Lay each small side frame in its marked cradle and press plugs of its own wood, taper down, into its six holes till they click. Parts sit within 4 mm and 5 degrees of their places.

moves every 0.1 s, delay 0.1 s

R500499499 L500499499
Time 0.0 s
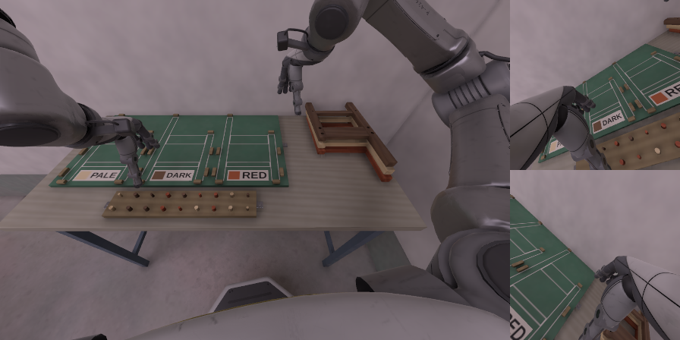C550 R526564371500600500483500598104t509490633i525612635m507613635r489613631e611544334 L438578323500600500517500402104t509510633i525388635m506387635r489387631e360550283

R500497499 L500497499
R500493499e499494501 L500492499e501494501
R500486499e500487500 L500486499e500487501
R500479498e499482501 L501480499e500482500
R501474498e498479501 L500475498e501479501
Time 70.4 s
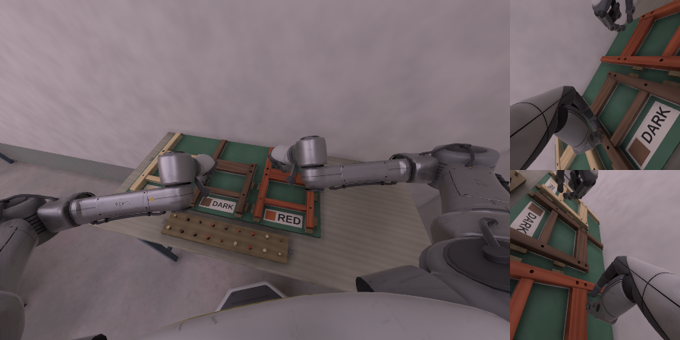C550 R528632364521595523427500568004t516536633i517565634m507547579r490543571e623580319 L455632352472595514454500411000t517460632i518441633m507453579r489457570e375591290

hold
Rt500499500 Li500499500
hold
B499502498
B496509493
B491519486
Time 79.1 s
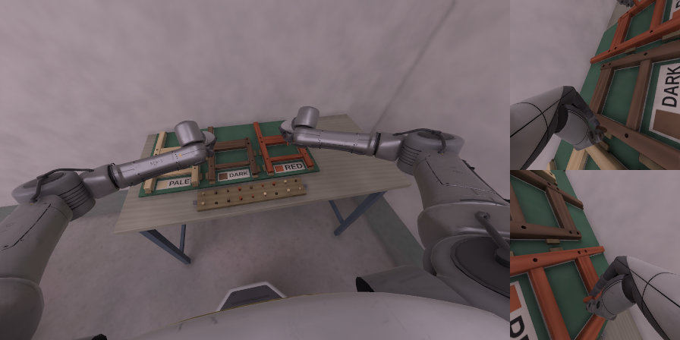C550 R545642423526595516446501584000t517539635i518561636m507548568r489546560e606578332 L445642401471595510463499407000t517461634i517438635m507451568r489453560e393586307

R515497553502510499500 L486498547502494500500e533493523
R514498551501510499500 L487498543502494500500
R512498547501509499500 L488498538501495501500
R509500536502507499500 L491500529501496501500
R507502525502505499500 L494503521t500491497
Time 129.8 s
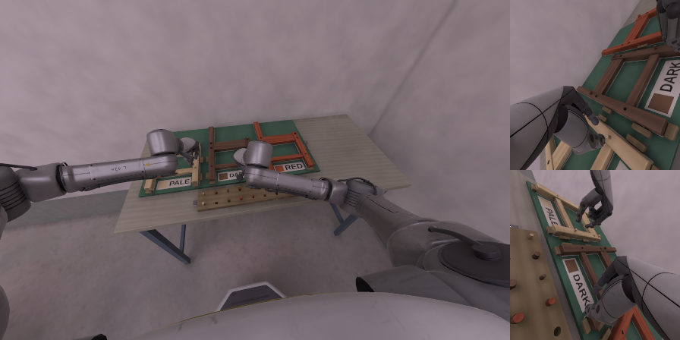C550 R490646369515597518430497571010t516532634i517568636m507548580r489543571e584616320 L434642380485598509468503405010t515468635i517431636m507453580r490457571e369572292

R490511474503487495500 L513499444501515505500
R492514480503489496500 L513500445501515505500
R495516487502493497500 L512499446501515505500
R498515493501496498500 L512499448500514505500
R500513496 L511499455500512505500
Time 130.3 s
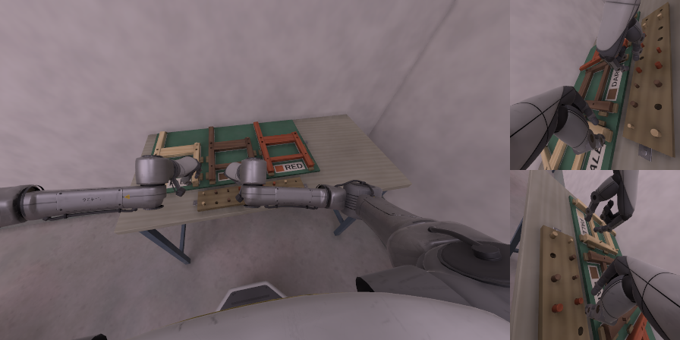C550 R485651360517595526418499557010t516532634i517568636m507548580r489543571e583618319 L440641355479596517446503416010t515468635i517431636m507453580r490457571e362571283

R500511498 L509500464500509504500e495498492
R501510499 L506499476500506502500
R501508499 L504499485500504501500
R501505499
L501500497
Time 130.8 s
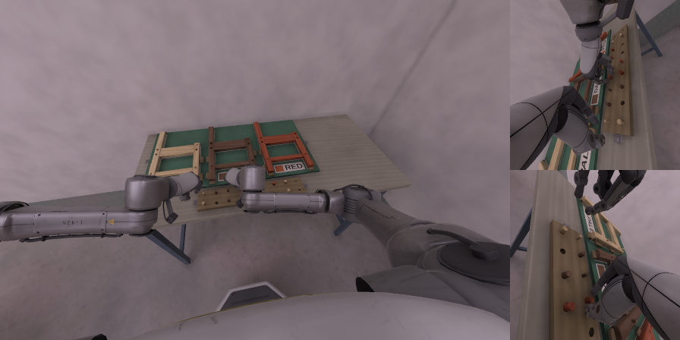C550 R485657359518595526417500556010t516532634i517568636m507548580r489543571e583620317 L443641339476595521434500425010t515468635i517431636m507453580r490457571e359571277

L501500499
hold
Ri499501499
hold
R502499499 L501499500
hold
R502499499i500500501
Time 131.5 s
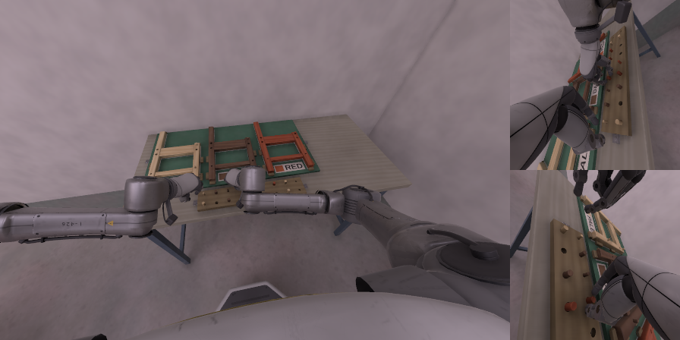C550 R485658359518595526417500556010t516532634i516569635m507548580r489543571e583621317 L443641339476595521434500425010t515468635i517431636m507453580r490457571e359571277

hold
R501499499
hold
Rt500503500i500496500
R500499499t501504500i501494500
Rt501504500i501493500
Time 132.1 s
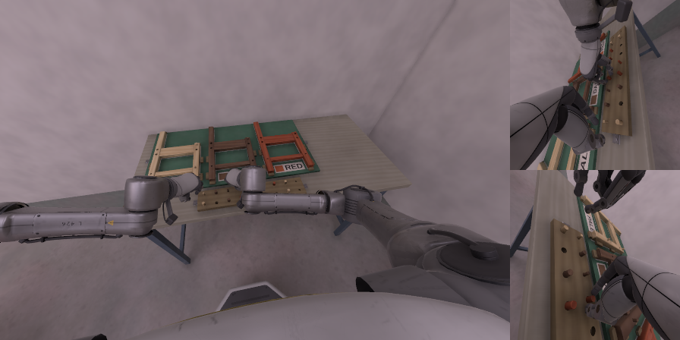C550 R485658359518595526417500556008t516534634i517567636m507548580r489543571e583620317 L443641339476595521434500425010t515468635i517431636m507453580r490457571e359571277

R500499499t501504500i501494500
Rt501504500i501494499
Rt500499500i500496499
Rt500504499i500494498m500499499r500500499
Rt501509497i501491497m500500496r500500497
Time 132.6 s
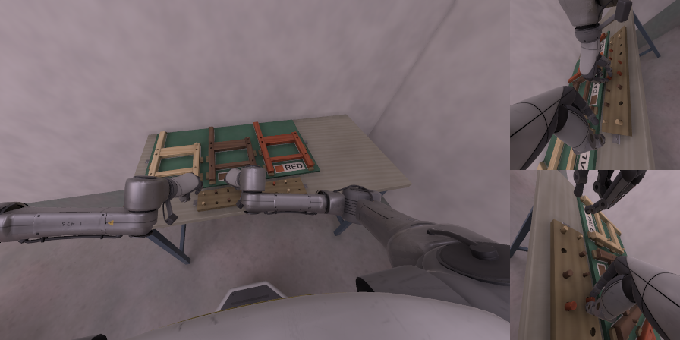C550 R485657359518595526417500556002t516536635i517561636m507547580r489543571e583621317 L443641339476595521434500425010t515468635i517431636m507453580r490457571e359571277

Rt501510497
Rt501509497i502491497m500500497r500500497
Rt501509498m500500497r500500497
Rt500508498m500500497r500500497
Rt501508498m500500497r500500497
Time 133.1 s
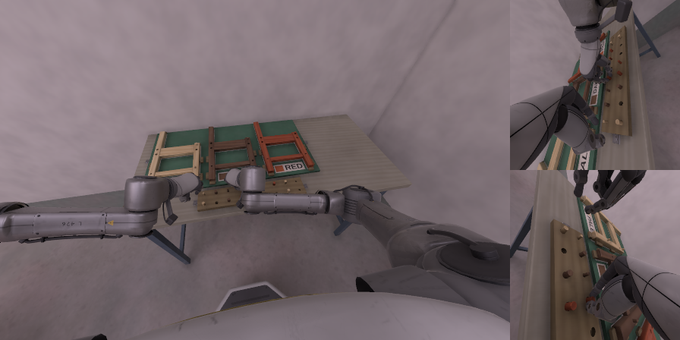C550 R485657359518595526417500556000t516537634i518560636m507547575r489544566e583621317 L443641339476595521434500425010t515468635i517431636m507453580r490457571e359571277

Rt501508498m500500497r500501497
R501497499
R501494499t501508498m500500497r500501497
R501489500
R501483500500501500500t501509497m500501497r500501498
